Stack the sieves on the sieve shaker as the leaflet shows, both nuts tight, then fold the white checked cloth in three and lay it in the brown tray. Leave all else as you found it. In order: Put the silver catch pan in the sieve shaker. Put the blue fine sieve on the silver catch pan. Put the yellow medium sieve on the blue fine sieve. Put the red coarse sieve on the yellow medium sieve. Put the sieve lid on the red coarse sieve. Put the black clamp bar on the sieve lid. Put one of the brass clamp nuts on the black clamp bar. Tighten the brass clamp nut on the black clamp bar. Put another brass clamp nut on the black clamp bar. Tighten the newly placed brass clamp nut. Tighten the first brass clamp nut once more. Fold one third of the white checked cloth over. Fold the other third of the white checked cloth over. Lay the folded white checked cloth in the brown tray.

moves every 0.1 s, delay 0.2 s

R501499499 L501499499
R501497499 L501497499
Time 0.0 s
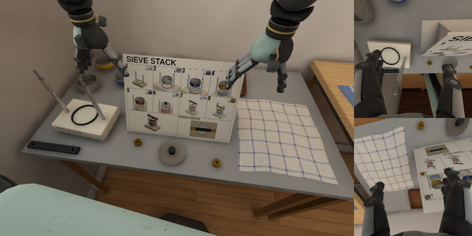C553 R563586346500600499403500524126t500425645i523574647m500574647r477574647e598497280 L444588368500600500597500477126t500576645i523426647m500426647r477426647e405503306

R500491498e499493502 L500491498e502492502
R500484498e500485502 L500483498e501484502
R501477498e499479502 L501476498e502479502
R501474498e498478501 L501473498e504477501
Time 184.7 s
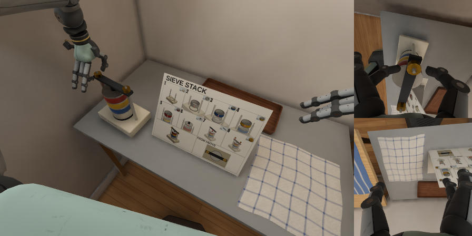C553 R599577300500600500411500546126t500425645i523596634m500574646r477597634e633502234 L423614393500600500540500591049t500535630i523398629m500468631r477398629e407525322

Lt500500501m500499501
Lt500507508m500492508
Lt500519515m500477515
Lt500532515m500467514
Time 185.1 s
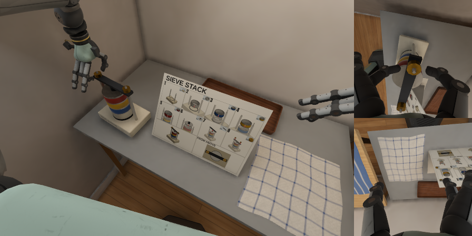C553 R599577300500600500411500546126t500424645i523603629m500574646r477603629e633502234 L423614393500600500540500591049t500535630i523398629m500468631r477398629e407525322

Lt500530509m500472508
Lt500520502m500481501
Lt500512498
hold
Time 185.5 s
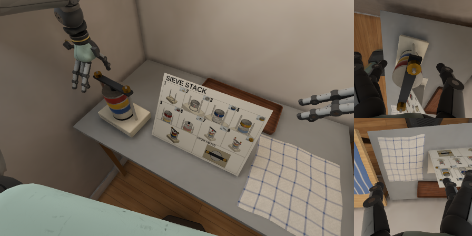C553 R599577300500600500411500546126t500424645i523603629m500574646r477603629e633502234 L423614393500600500540500591118t500567647i523398629m500432647r477398629e407525322

hold
L502485497t500496499m500503500
L507472494501500500500t500492500m500507500
L520473486501499499500t500489500m500509500
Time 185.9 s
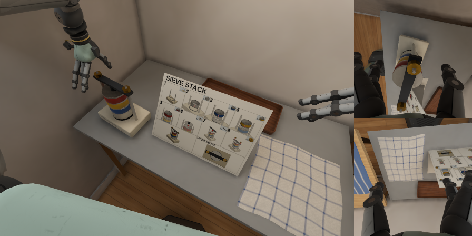C553 R599577300500600500411500546126t500424645i523603629m500574646r477603629e633502234 L423614393500600500540500591126t500574645i523398629m500426647r477398629e407525322

L532482477500498500500t500490500m500510500
L542490471500498500500t500491500m500510500
L549496467500498500500m500510500
L551500464499498500500t500495500m500511500e502495499
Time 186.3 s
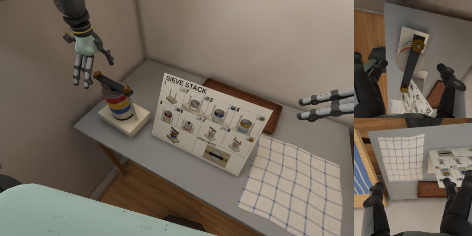C553 R599577300500600500411500546126t500424645i523603629m500574646r477603629e634502234 L433603386500600501539499592107t500562645i523398629m500438647r477398629e406520318

L550502464499498499500t500495500m500511500e506495501
L548506461500497499500t500493500m500511500
L545511459500497500500t500493500m500511500
L540516456499498500500t500492500m500511500
